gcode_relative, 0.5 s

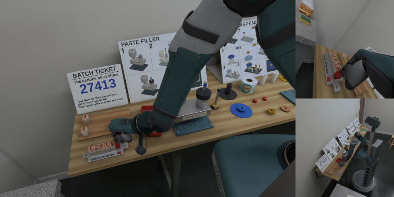R 214 513 51, 4 31 -95, 38 87 31, 0, tips 21 44 80, 17 47 124, 6 44 75. Camera -148 335 576, 75 10 -66, 6 -100 -7

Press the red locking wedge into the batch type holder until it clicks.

G91 G1 X0.0 Y-0.1 Z-7.3
M100 (index) -0.8 1.2 0.6
